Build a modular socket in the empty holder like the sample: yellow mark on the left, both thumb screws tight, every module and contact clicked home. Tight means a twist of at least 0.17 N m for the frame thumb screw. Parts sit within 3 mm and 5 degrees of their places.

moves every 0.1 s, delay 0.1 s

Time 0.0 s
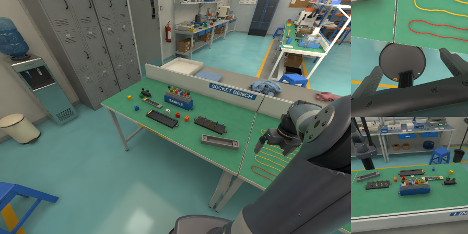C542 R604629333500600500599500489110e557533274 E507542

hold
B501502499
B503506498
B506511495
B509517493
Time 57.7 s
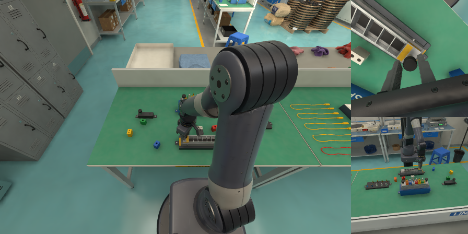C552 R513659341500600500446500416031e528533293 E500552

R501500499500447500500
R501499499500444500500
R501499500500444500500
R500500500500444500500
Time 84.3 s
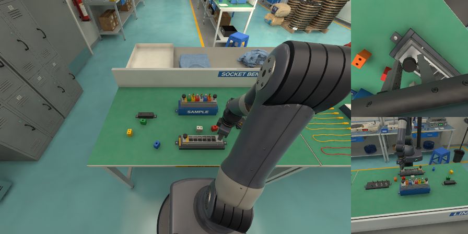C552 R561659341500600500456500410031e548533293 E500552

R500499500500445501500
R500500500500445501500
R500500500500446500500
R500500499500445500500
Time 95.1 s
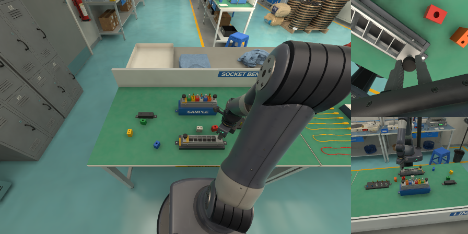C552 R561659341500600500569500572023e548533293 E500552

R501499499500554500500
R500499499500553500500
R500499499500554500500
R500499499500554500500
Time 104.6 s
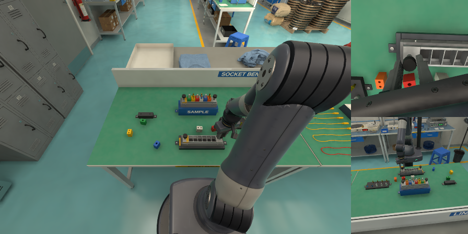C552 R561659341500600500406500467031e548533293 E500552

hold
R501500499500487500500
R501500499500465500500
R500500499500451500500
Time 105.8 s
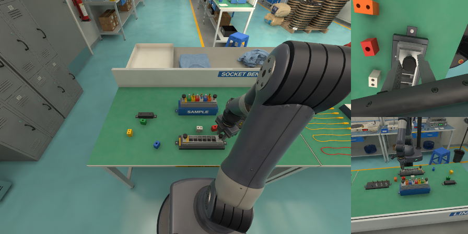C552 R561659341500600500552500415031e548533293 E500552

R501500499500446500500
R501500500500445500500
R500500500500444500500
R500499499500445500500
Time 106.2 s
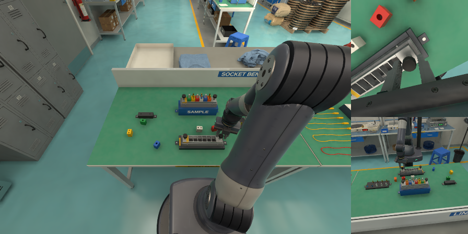C552 R561659341500600500598500480031e548533293 E500552

R500499499500446500500
R500500500500445500500
R500500500500444500500
R501500500500444501500
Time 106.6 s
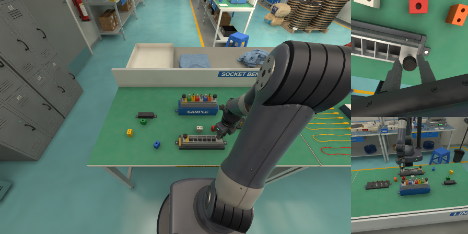C552 R561659341501600500582500558031e548533293 E500552

R501499499500445501500
R500500499500446500500
R500500499500445500500
R500500500500453500500
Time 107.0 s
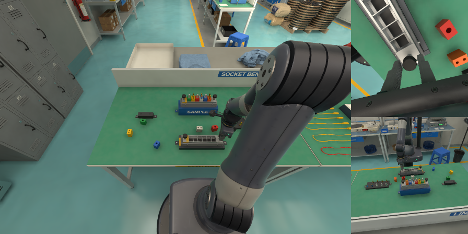C552 R561659341500600500512500599031e548533293 E500552

R500499500501464500500
R500499500501479500500
R500500499500491500500
R500500500
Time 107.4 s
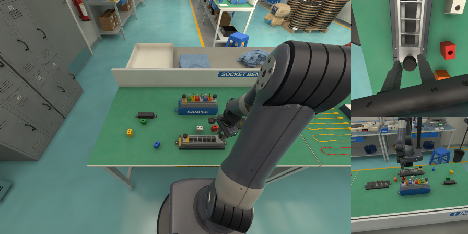C552 R561659341500600500467500594031e548533293 E500552

hold
R500499500500500500468
hold
R501500499
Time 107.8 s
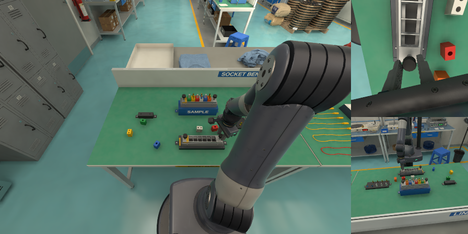C552 R561659341500600500466500594025e548533293 E500552

hold
R501500499500513500500
R501500499500534500500
R501500499500549500500
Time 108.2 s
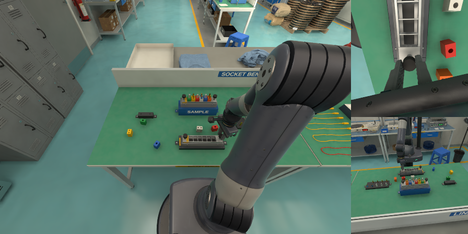C552 R561659341500600500480500598023e548533293 E500552

R500500499500554500500
R500500499500556500500
R501500499500555500500
R501500499500555500500
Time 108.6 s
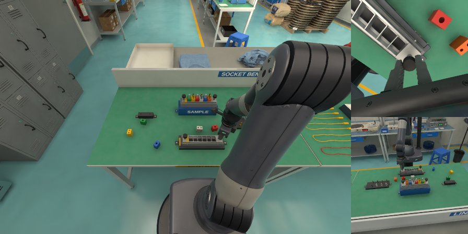C552 R561659341500600500557500582023e548533293 E500552

R501500499500554500500
R500500499500554500500
R500500499499555500500
R500500499499556500500
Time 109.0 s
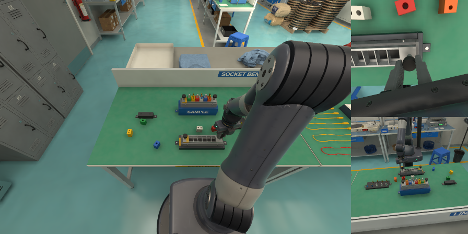C552 R561659341500600500599500515023e548533293 E500552

R500500499500555500500
R500500499500555500500
R500500499499555500500
R500500499499556500500
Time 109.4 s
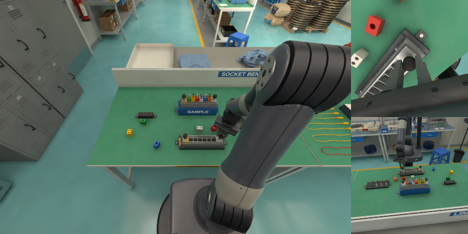C552 R561659341500600500578500438023e548533293 E500552

R500500499499555500500
R500500499499555500500
R500500499499554500500
R500500499499555500500
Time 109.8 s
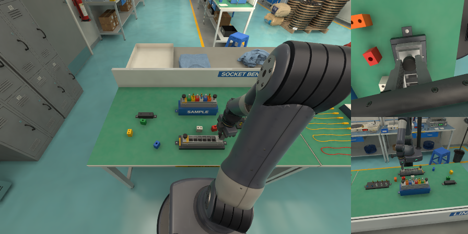C552 R561659341500600500508500400023e548533293 E500552

R500500499499555500500
R500500499499554500500
R500500499499554500500
R500499499499556500500
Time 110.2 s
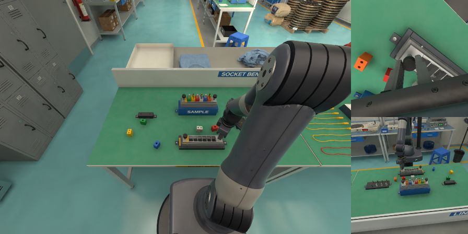C552 R561659341500600501433500426023e548533293 E500552

R500499500499555500500
R500499500499544500500
R500499500500522500500
hold
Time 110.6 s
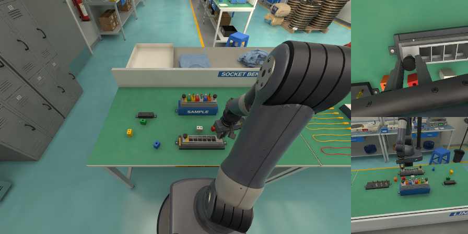C552 R561659341500600500401500484023e548533293 E500552

hold
R500500499500501500513
hold
hold
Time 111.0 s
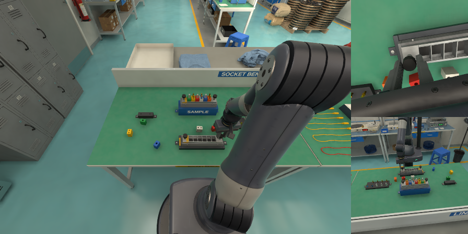C552 R561659341500600500401500486031e548533293 E500552

hold
R500497500500500500520
R499488500
R495477502
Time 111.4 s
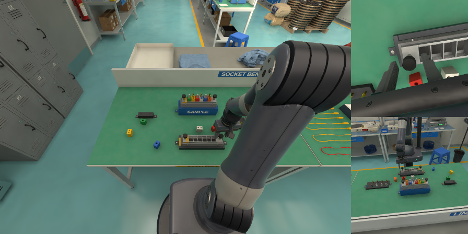C552 R561658341500600500401500486050e547533293 E500552

R483469505500493500500
R470467509500485501500
R459474513500475501500
R453484515500466500500
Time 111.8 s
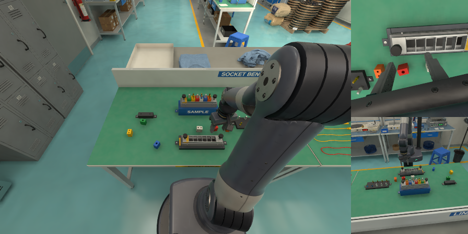C552 R552645344500600500404500471056e543529285 E500552

R450493516500462500500
R449498516500462501500
R448503516500461501500
R447506516500461501500
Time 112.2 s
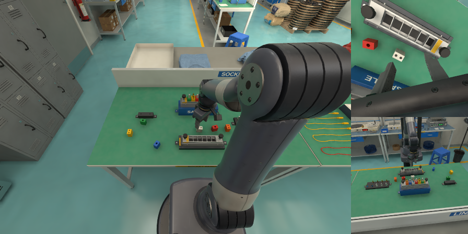C552 R530643350500600500434500425056e537530286 E500552

R448508516500461501500
R450510515500462501500
R449511516500461501500
R450512516500461501500
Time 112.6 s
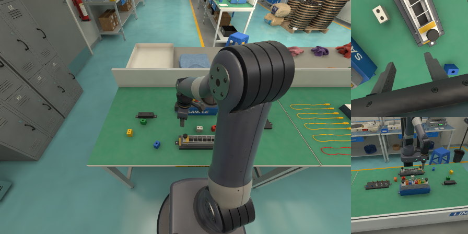C552 R508646357501600500486500401056e528533295 E500552

R449512515500461501500
R451511515500463501500
R451511515500462501500
R450512515500461501500
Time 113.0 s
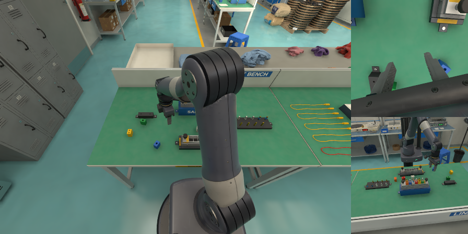C552 R485651364500600499543499410056e517540304 E500552

R451512515501462501500
R451511515500462501500
R454510514500465501500
R458510513500467501500
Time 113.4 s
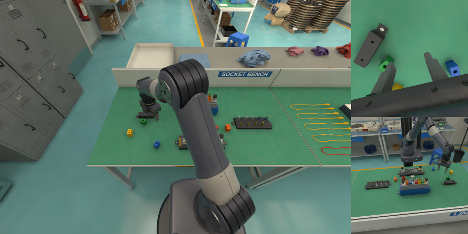C552 R464656371501600499585499448056e504550312 E500552

R465509511500472501500
R474508508501479501500
R483508505501486500500
R492508502500492500500
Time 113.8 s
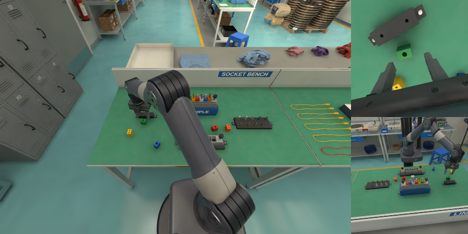C552 R449660375500600500599500484056e495561317 E500552

R497505500
hold
hold
hold
hold
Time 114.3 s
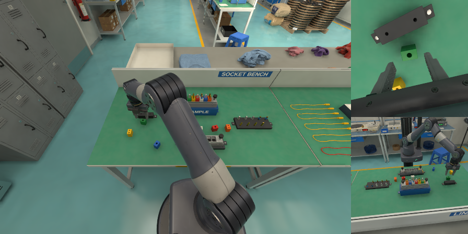C552 R448662376500600499599500488056e493564318 E500552

hold
R502498499
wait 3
R501509500501505500500
R501518500501509500500
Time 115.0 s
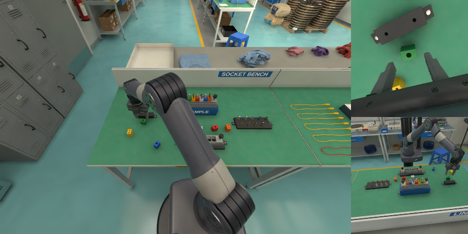C552 R448662376500600500599500488056e493563318 E500552

R501522500500507500500
R501519500500503501500
R501515499
R501508499500501500460
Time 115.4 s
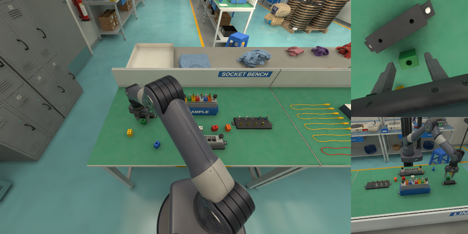C552 R448670376500600500598500478056e492567320 E500552

R501502499500500500460
R501500499500500500460
R501499499500500500460
R500499499500500500465
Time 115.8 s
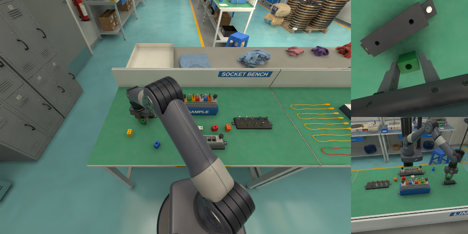C552 R448673376500600500598500478035e491568321 E500552

hold
R501497499
R502487499
R506476498500501500500
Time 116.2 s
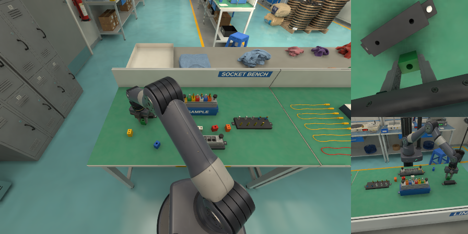C552 R448673376500600500598500478033e491568321 E500552

R518468492500509501500
R531466485499517501500
R541471480498522501500
R546479477498524501500
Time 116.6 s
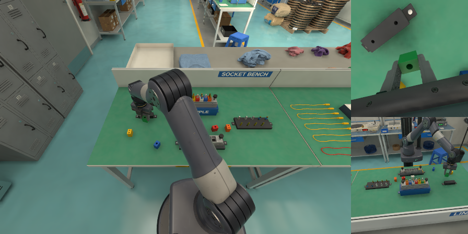C552 R455661373499600499594501466033e498558316 E500552

R548484476498526501500
R549487476498526501500
R549489476497525501500
R550489476497525501500
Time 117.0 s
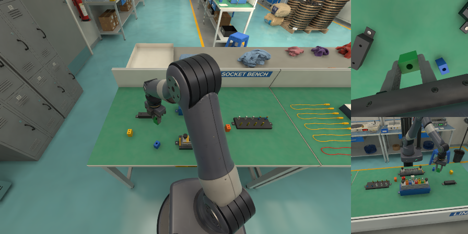C552 R475654363496600498575501433033e511544307 E500552

R550489476497525501500
R549489476497525500500
R549489476496525500500
R548490477496524500500
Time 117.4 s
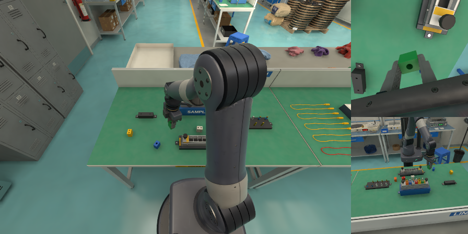C552 R496649353493600495544499410033e524535297 E500552

R547492477496524500500
R543496479497522500500
R532506484498516499500
R522514490498510499500
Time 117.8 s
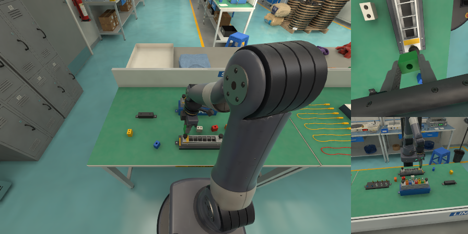C552 R516647343490599493510494401033e533530288 E500552

R511516495
R504513498500501500500
R500508500
hold
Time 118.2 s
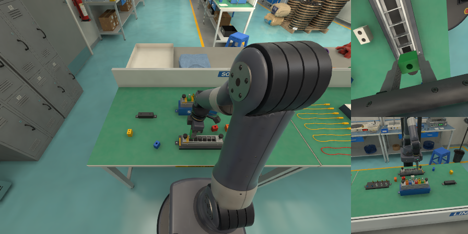C552 R522653340490599492501492400033e534531290 E500552

R500500500500500500500
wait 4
R500500500
hold
hold
hold
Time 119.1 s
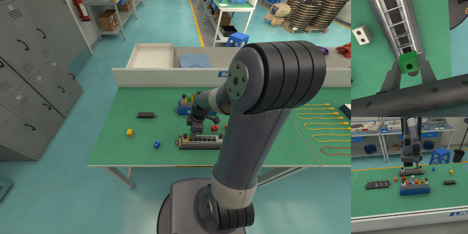C552 R522654341490599492501492400033e534532291 E500552

R500506500
R499513501500500501500
R499513500
R500509499
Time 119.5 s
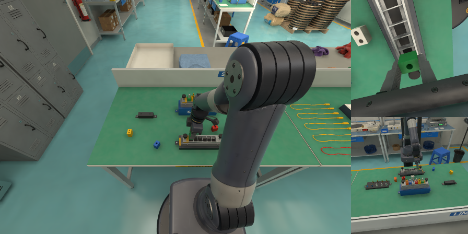C552 R521657341489599492501492400033e534533294 E500552

R501507499
R501505500
R501502500
R501500500
